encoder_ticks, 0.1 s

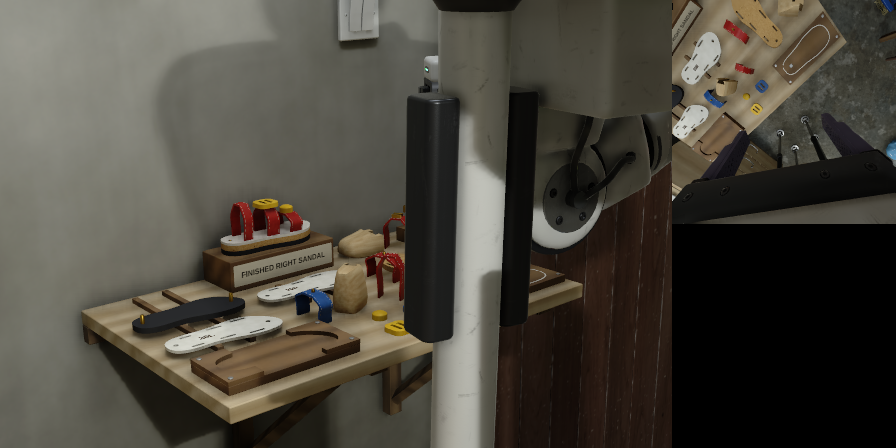R joints 88 106 -72 115 -69 98 51, 610 -188 1086, 3 -2 -100, -33 -94 1, 100. Torso joints 651. Base. Camera -417 518 1328, 86 -43 -27, -45 -89 -3
3050,3258,1229,3362,1259,3160,2626,100,651,0,0,2048

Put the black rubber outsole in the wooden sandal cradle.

3016,3243,1225,3388,1224,3131,2580,67,651,0,0,2048
